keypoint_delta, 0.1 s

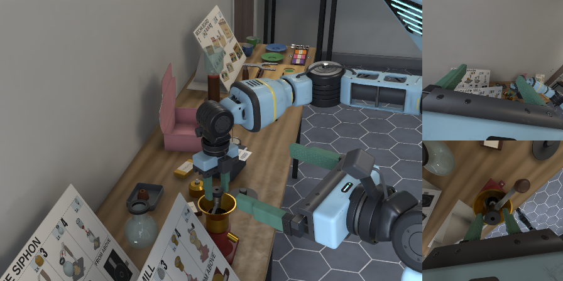R 1 794 1127, 1 100 0, 76 -1 65, 43. L 75 392 586, -75 7 65, 64 -16 75, 110. Base. Camera 1792, -1 50 87, 100 2 0

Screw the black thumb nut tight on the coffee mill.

R500501500537500522462500482 L500500500 B500500500
